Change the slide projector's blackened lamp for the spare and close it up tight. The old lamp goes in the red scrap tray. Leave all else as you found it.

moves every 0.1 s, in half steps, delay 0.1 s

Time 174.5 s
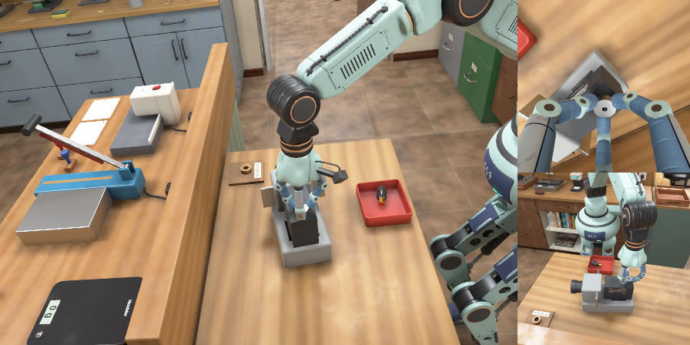C538 R503660421500600500402500479020t500483645i516509645m484509645e579572455

R500502500498614500500
R500504500498612502500
R500502500500610502500
R500502500500612500500
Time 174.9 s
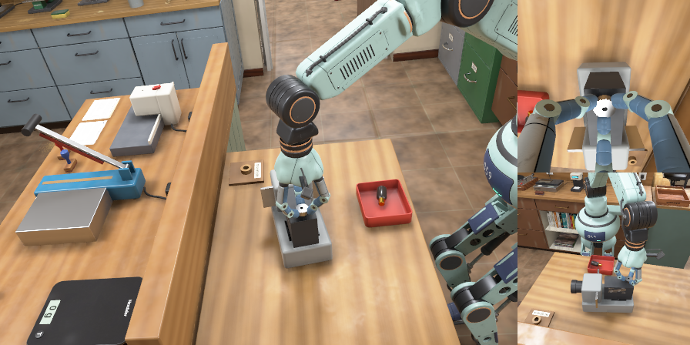C538 R503660421500600500413500550020t500483645i516509645m484509645e579572455

R500504500500614500500
R500502502500612500500
R500502502500612500500
R500504502500610502500
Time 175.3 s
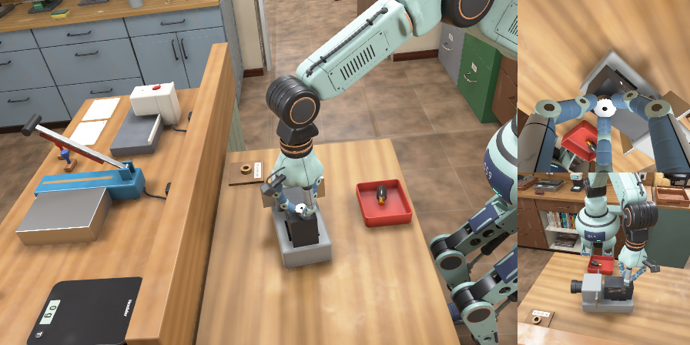C538 R503660420500600500489500599020t500483645i516509645m485509645e579573455

R500504502500612502500
R502502502500612500500
R502502502498606500500
R502504502500566500500
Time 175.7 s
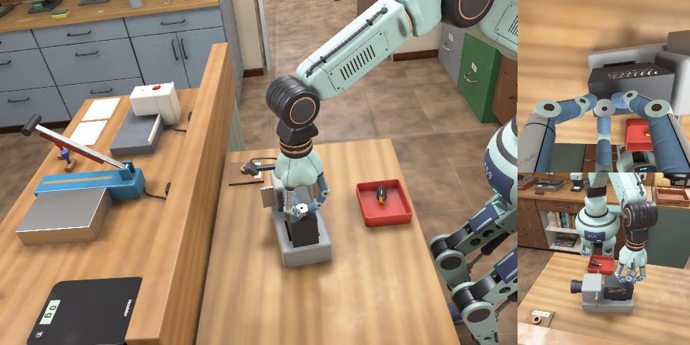C538 R503660420500600500566500576020t500482645i516509645m485509645e579572455

hold
R502502502500504500500
hold
hold
